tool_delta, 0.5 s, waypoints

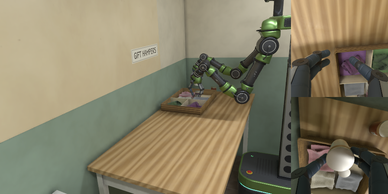R 477 563 2289, -1 100 0, 97 1 -23, 45, tips 0 -31 145, 12 32 147, -12 31 146. L 348 532 1709, 0 100 -1, -77 0 64, 43, tips 0 31 145, 12 -29 147, -12 -29 147. Base. Camera 1500, -2 29 96, 100 8 0

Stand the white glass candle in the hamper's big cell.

R434530517500500506485t500521494i500482496m500484496 L500500500500500500499t500500500i500500500m500500500 B500500500
